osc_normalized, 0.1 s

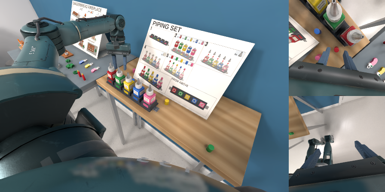R 287 -326 242, 0 0 -100, 0 -100 0, 110. L 437 538 59, -16 -10 -98, -54 84 0, 42. Base. Camera 90 54 432, 52 46 -72, 67 -75 0

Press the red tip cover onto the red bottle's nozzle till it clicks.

[0.000, 0.000, 0.000, 0.000, 0.000, 0.000, -1.00, -0.002, 0.001, -0.008, 0.000, 0.000, 0.000, 0.23, 0.000, 0.000, 0.000]
